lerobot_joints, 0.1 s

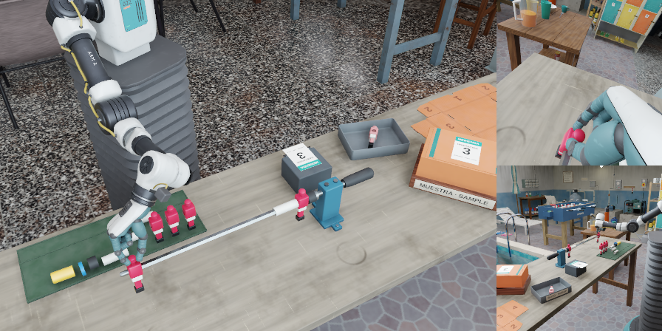R joints 46 10 49 -37 -85 112, 601 -466 154, 33 -19 -92, -36 -93 6, 4, tips 17 33 123, 16 60 126, 7 45 63, -10 43 56, -22 41 51. Torso joints 387. Base. Camera 1282 -770 1060, -52 53 -67, 73 68 -2
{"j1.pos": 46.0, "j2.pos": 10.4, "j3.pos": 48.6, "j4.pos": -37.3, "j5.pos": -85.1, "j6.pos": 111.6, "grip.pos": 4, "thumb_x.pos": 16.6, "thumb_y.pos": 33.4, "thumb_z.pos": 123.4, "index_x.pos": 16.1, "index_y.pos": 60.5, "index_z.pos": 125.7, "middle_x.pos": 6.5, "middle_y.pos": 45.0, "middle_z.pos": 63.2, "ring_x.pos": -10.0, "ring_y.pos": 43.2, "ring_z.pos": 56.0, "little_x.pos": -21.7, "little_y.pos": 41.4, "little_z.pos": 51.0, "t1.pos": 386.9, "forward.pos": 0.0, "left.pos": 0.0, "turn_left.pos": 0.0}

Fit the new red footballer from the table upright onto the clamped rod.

{"j1.pos": 46.5, "j2.pos": 9.7, "j3.pos": 47.6, "j4.pos": -37.9, "j5.pos": -85.1, "j6.pos": 112.2, "grip.pos": 0, "thumb_x.pos": 16.6, "thumb_y.pos": 38.4, "thumb_z.pos": 122.4, "index_x.pos": 17.1, "index_y.pos": 49.5, "index_z.pos": 122.7, "middle_x.pos": 6.5, "middle_y.pos": 45.0, "middle_z.pos": 63.5, "ring_x.pos": -10.1, "ring_y.pos": 43.4, "ring_z.pos": 55.7, "little_x.pos": -21.1, "little_y.pos": 40.6, "little_z.pos": 51.1, "t1.pos": 386.8, "forward.pos": 0.0, "left.pos": -0.1, "turn_left.pos": 0.0}
